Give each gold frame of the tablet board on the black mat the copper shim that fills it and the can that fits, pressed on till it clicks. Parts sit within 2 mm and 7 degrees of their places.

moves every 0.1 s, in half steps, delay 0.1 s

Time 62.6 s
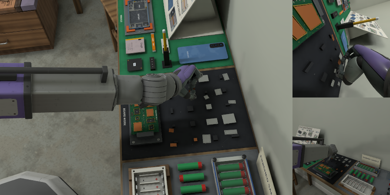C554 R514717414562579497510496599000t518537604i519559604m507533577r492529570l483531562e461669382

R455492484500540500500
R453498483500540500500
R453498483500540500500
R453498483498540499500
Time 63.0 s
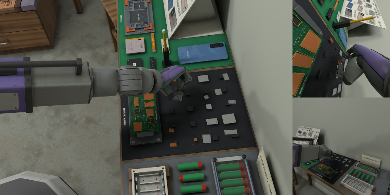C554 R504715410557579477542496591000t518537604i519560604m507534578r492529570l483531562e443666388

R451498483500540500500t500503499r500500499
R453498483500540500500l500500501
R453500483499540502500i501497498m500500499r500500498
R453500483499540502500r500500497l501500500
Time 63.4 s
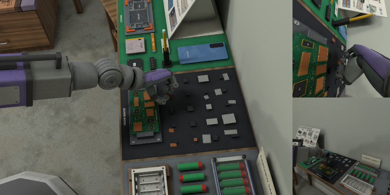C554 R493715406548579462566496575000t518537604i519560604m507534577r492529570l483531562e431666394

R453498481498540499500t500503498m500499498l501500500
R453496481498540499500
R455498482500540500500
R455498482500542500500
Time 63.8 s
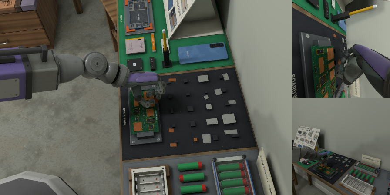C554 R483715402535579450584496553000t517537604i519560604m507533576r492529569l483531561e422665400

R453500481498542499500
R453502481497542501500
R455504482499542502500
R464506487499540502500
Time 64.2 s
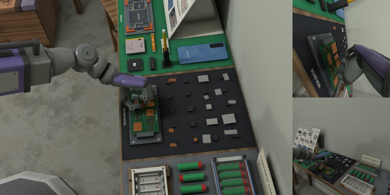C554 R474715399522579442595496530000t517537604i519560604m507533576r492529569l483531561e418665404

R474510490499538502500
R485514493499524502500
R495514496499510502500
R498512499i500497499
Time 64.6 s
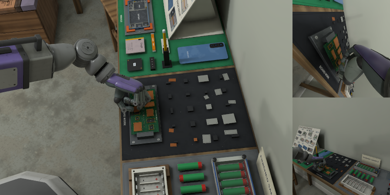C554 R469718397508579439600496509000t517537604i519560604m507533576r492529569l483531561e417668410

R500508500m500501501r499500499
Rt500502499m500501502r499500500l500500502
hold
hold
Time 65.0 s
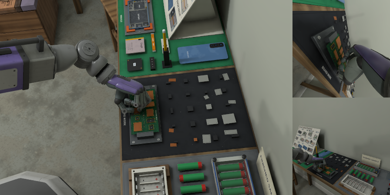C554 R469719397508579439600496508000t517537603i519560605m507533577r492529570l483531562e418669410

Rt500501499i500499499l501500500
Rt500501500i500501500m500500499l500500499
Rt500499500
hold
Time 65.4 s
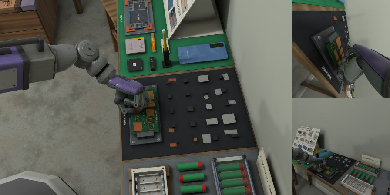C554 R469719397508579439600496508000t517537603i519560605m507534577r491529570l482531561e418668410

Rt500498500i500501500
Rt500498500i500502500
R499496497505500504500
R501492496513502511500
R496490505521502515500m500501503r500501503l500501502
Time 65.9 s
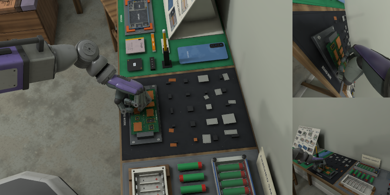C554 R469719397507580440600497508000t517535603i519562605m507534576r491529569l482531561e418668410

R487494521526504519500m500502504r500501506l500502504
R486500525522504515500i500499500m500501503r500501506l500501507
R492504512m499501503r500501505l500501507
R498506499m499501503
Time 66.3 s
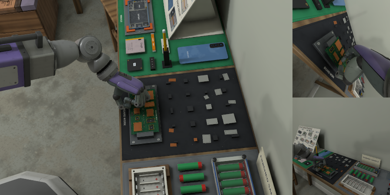C554 R466719401495589454599508506000t517535603i519562605m507535580r491530576l482532567e421662408

Rm500501503
R500500494m500501503
R499498491l500500501
R497496491m500500502
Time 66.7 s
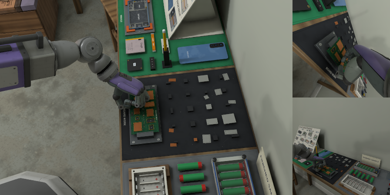C554 R466719401495589454599509506000t517535603i519561605m506536584r491531578l482532570e421662407

R494494494m500500502
R486492491
R478494483m500500502
R483500482
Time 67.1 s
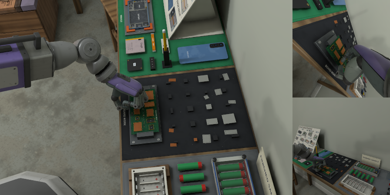C554 R465718400495589454599509506000t517535603i519561605m506536585r491531578l482532570e419661406

R495506490
R503506497
R506502500
R508498500
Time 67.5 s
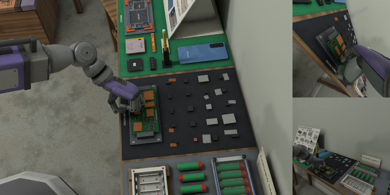C554 R463719397495589454599509506000t517535603i519561605m506536587r491531578l482532570e418662404

R508498500
hold
R503500499i499501500
hold
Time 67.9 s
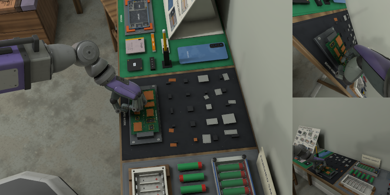C554 R465719398495589454599509506000t517535603i519560604m506536587r491531578l482532570e419662404

Ri499502501
hold
R499496497t500496501i499504501
R499490497i499505501
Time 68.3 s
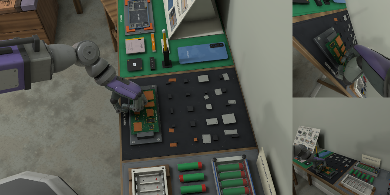C554 R465719398495589454599508506000t517535603i518562604m506536587r491531578l482532570e419662404

R504484493503500499500i499503500
R513482485505502497500t500499500i500501500
R532486470508504494500i500499500
R554490448511506493500
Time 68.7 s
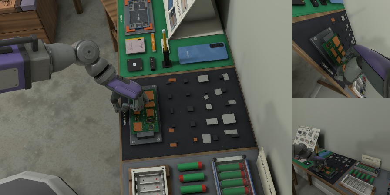C554 R466717396496590456600508506005t518531604i518566605m506536587r491531578l482532570e420660403

R569494434513506492500
R573498428513506492500
R573502428511506491500
R573504428512506489500
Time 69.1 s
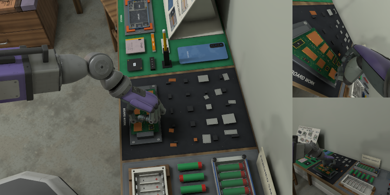C554 R480716385498593464600502502005t517531604i518565605m506536587r491531578l482532570e430659391

R564508436512506489500
R548514452512506489500
R530516470509504490500
R512512487
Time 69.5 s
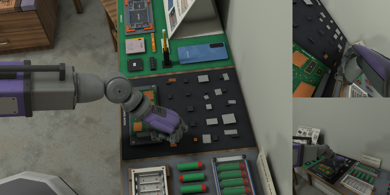C554 R494718372504596473600495497005t517531604i518565605m506536587r491531578l482532570e441663377

hold
hold
R498498499
hold
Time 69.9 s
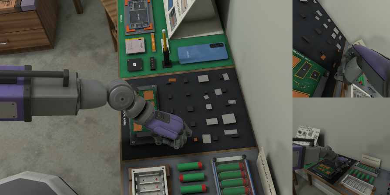C554 R495720371505596474600493496005t517531604i518565605m506536587r491531578l482532570e441664377

hold
R498510499
R498522499
R500526500
R500522500
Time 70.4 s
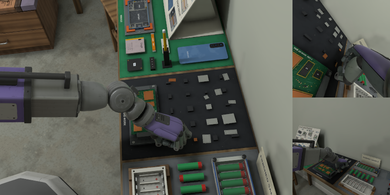C554 R495723371505596474600493496005t517531604i518565605m506536587r491531578l482532570e441666377

R499516497
R499510497
hold
hold
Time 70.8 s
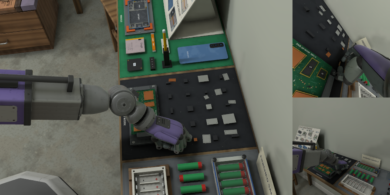C554 R495726371505596474600493496005t517531604i518565605m506536587r491531578l482532570e441669377

hold
Rt500503500i500496499
Rt500505500i501495499
Ri501495499
Ri501495499
Rt500502500i500495499
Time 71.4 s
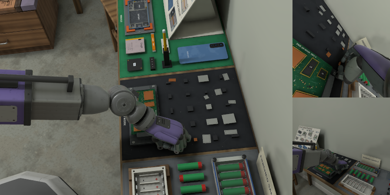C554 R495726371505596474600493496000t517535604i519560604m506536587r491531578l482532570e441669377

Rt500499499i500498499m500500499l501500500
Rt501500498i501497498m500499496r500499496l501499497
Rm500498496l501499496
Rt501504499i501496498m500498496r500499496l501499496
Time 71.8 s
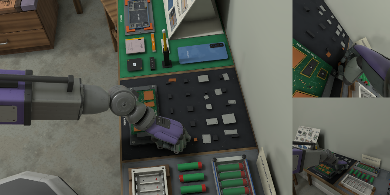C554 R495726371505596474600493496000t518534603i519558604m507535584r492531576l482532568e441669377

R498496499t500503500m500498496r500499496l501500496
R498494499t500500501i500500501m500502504r500501504l500501505
R500492500t499502501i500498500
R499480502497500501500t499504501i500497500
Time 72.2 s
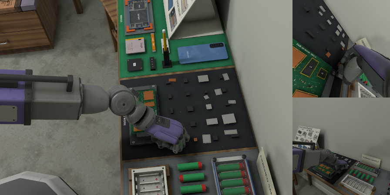C554 R495725371505596474600493496000t518537604i520555603m507535585r492531577l482532569e441669377

R497472503
R497480501498500499500t500504500
Rr500500499
Rt500503500
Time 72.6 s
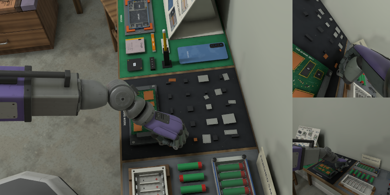C554 R495722371505596473600493496000t517541605i520553603m507536587r492531579l482532570e441666378

R499496497t500498500i499504501
R499492497t500494499i499507501
R501488498502500501500t500491500i499510501
R501486496t500492500
R501488496i499504501
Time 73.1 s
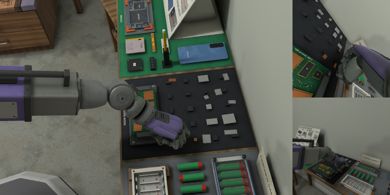C554 R495720371505596473600494496000t517534604i519562604m507536587r492531578l482532570e441664377

hold
R498500499
hold
hold
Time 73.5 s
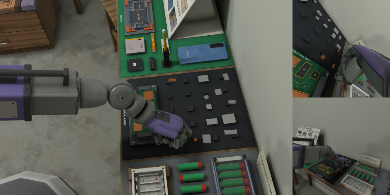C554 R495719371505596473600494496004t517531604i518564605m507536587r492531578l482532570e441664377

R501492498
R500486500503500499500t500497500i499503500
R499484510506500500500
R500484527508500500500i500502500
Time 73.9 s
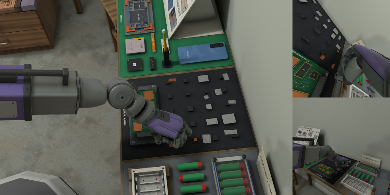C554 R495718371505597475600493496006t517530604i518566605m507536587r492531578l482532570e441662377

R501488557512498502500
R504494581514498502500
R504496594516498501500
R502498595516498501500
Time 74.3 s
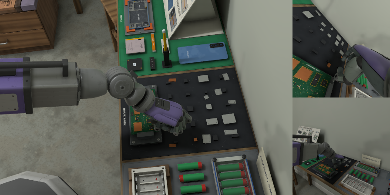C554 R495716383504598482600495497008t517528604i518567605m507536587r492531578l482532570e442660383

R502498595518498502500
R504498595518500503500
R504498595516500503500
R504500595516498501500
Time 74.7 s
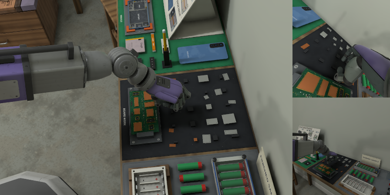C554 R496716406503600495600497497008t517528604i518567605m507536587r492531578l482532570e444660399

R504502595518498502500
R503506591518498502500
R501512571516498501500
R502516549515498500500
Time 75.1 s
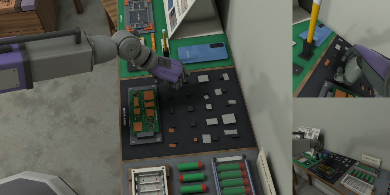C554 R497717427501600507600499498008t517528604i518567605m507536587r492531578l482532570e446661411

R501514523510500501500
R498508506
R499502497502500501500
hold
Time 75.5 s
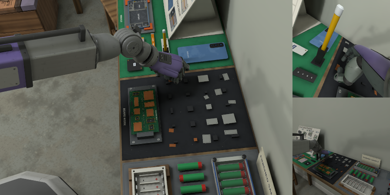C554 R497720432501599512600500498008t517528604i518567605m507536587r492531578l482532570e447663412

hold
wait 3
R499496497
hold
hold
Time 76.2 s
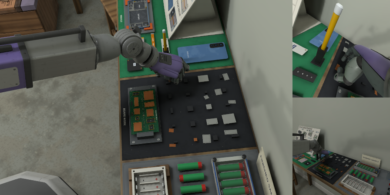C554 R497720432500599512600500498008t517528604i518567605m507536587r492531578l482532570e447663412

hold
R499512497
R499524497
R499528497
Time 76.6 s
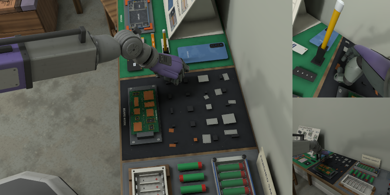C554 R497722432500599512600500498008t517528604i518567605m507536587r492531578l482532570e447664412

R498522499
R498516499
R501510498
R501504498
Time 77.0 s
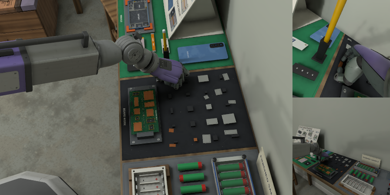C554 R497726432500599512600500498008t517528604i518567605m507536587r492531578l482532570e447669412

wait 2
Rt500504500i500497500
Rt500505500i500496500
Ri500496500
Ri501496500
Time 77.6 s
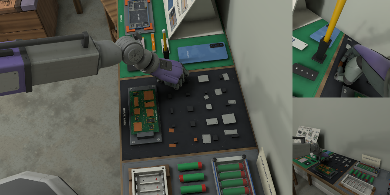C554 R497727432501599513600500498004t517531604i518564605m507536587r492531578l482532570e447669412

Ri501495499
Rt500499499i500499499
Rt500501498i500497498m500499497r500499497l501500498
Rt500501499m500498496r500499496l501499496
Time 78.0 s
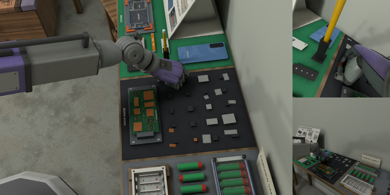C554 R497727432501599513600500498003t517531603i518562604m507536586r492531578l482532570e447669412

Rt500503500i500497499m500498496r500499496
Rm500498496r500499496l501499496
Rm500498496r500499496l501500497
R499498497m500499496r500499496l501500497
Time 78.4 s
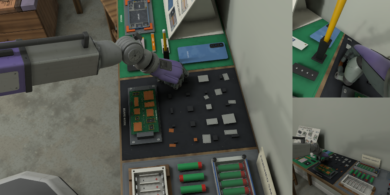C554 R497727432501599513600500498001t517532604i518563604m507533581r492530573l483531565e447669412

R499496497m500499496r500499496l501500498
R501492498
R500482500t500502499i500497499m500500498r500500497l500500499
R498468499t500502499i500497499
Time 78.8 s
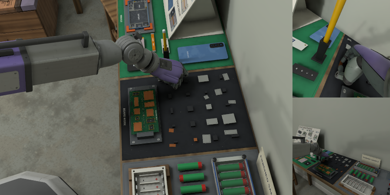C554 R497725432500599512600500498000t518534603i519559603m507533577r492529570l483531562e447668412

R499466497t500500501i500500501m499504510r499502508l499502509
Rt500503501i500498500
Rt500504501i500496500
Rt500504500i501496499m500501503
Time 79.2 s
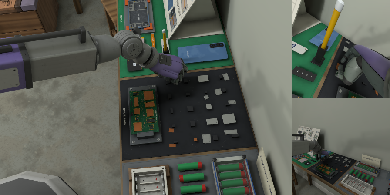C554 R497721432500599512600500498000t517536604i519558603m506536585r491531578l482532569e447664412

Rt500504500i501496499
R499496497t500497500i499505501
R499494497t500493501i498509502
R498492499t500490500i498512502
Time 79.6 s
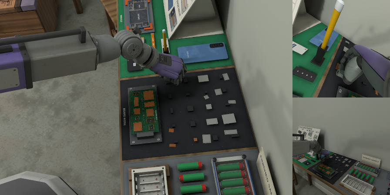C554 R497721432500599512600500498000t517536604i519559604m506536587r491531579l482532570e447664412

R498492499t500492500
R498494499
hold
R499500497
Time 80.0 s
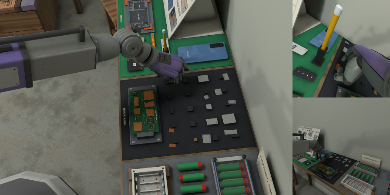C554 R497720432500599512600500498008t518529604i518567605m506536587r491531579l482532570e447663412

hold
R501500498
hold
hold
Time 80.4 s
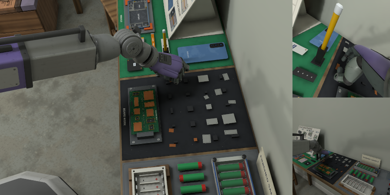C554 R497720432500599512600500498008t518528604i518567605m506536587r491531579l482532570e447664412

R498498493494486500500t500502500i500498500
R499498489485470500500t500505500i501495500
R502496488484466497500
R502496488485466495500
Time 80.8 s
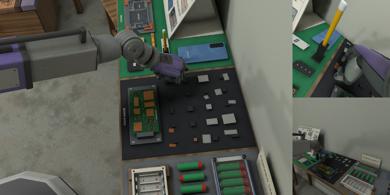C554 R497720430500600504599499514002t518532604i519563605m506536587r491531579l482532570e448663410

R501498490485466495500t500499499i500498499r500500499
R499498489485466495500t501505497i501492496m500499497r500499497l501500498
R501498490485466493500t500500501i500500499m500500499r500500499l501500500
R501496490485466493500t500501500i500499499
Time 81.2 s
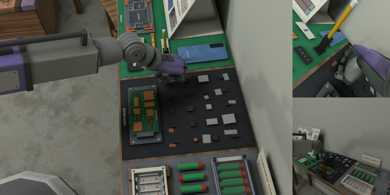C554 R497720428503600495593499536000t518535603i519558603m506536585r491531577l482532569e449663408

R500496492486466491500t499499501i499504502m500501502
R500498494488466492500
R500498494488466490500
R500498494489466488500
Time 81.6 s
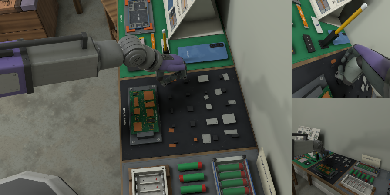C554 R498720426514598486579498561000t517534604i518561604m506537587r491531578l482532570e449663404

R499498496489466488500
R501498498489466488500
R500496500490468486500
R499496502492466487500
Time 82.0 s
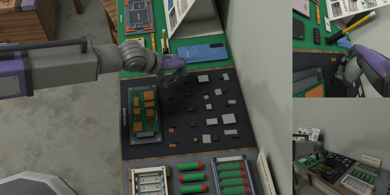C554 R499719426527595483562497579000t517534604i518562605m506537587r491531578l482532570e449664402

R499498504492466487500
R499498504494466486500
R499496504495466484500
R501496504495468484500
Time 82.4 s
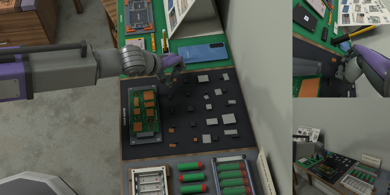C554 R499719427539591486542496591000t517534604i518562605m506537587r491531578l482532570e449665400

R500498506497468484500
R500498506497466484500
R498498508497466484500
R498498508498466485500
